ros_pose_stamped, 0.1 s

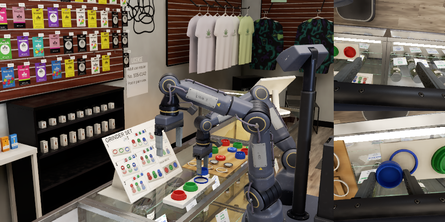R 418 19 66, 0 -1 -100, 0 100 -1, 55. L 309 472 323, 0 0 -100, 0 100 0, 110. Base. Camera -368 1510 748, 54 -81 -23, -83 -55 0
right_pose: {position: {x: 0.4184, y: 0.0188, z: 0.0655}, orientation: {x: 0.002, y: -1.000, z: 0.004, w: 0.001}}
right_gripper: {position: 0.0549}
left_pose: {position: {x: 0.3089, y: 0.4723, z: 0.3231}, orientation: {x: 0.000, y: -1.000, z: 0.000, w: 0.001}}
left_gripper: {position: 0.1100}
base: {forward: 0.0000, left: 0.0000, turn_left: 0.000}

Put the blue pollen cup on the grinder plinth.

right_pose: {position: {x: 0.4097, y: 0.0501, z: 0.0613}, orientation: {x: 0.002, y: -1.000, z: 0.001, w: 0.000}}
right_gripper: {position: 0.0452}
left_pose: {position: {x: 0.3086, y: 0.4728, z: 0.3229}, orientation: {x: 0.000, y: -1.000, z: 0.000, w: 0.001}}
